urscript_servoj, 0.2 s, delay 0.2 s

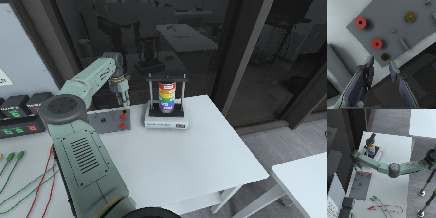R joints -34 100 98 56 77 89 19, 886 75 849, -1 0 -100, 64 77 0, 34. Torso joints 618. Base. Head -12 42. Camera 238 -18 1354, 73 -15 -67, -21 -98 0
servoj([-0.6010, 1.7482, 1.7171, 0.9822, 1.3390, 1.5544, 0.3314])
rq_move(184)
set_torso([0.618])
set_base([0.000, 0.000, 0.0000])
set_head([-0.2096, 0.7319])

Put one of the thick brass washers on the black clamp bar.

servoj([-0.5826, 1.7265, 1.7331, 0.9345, 1.3541, 1.5362, 0.3274])
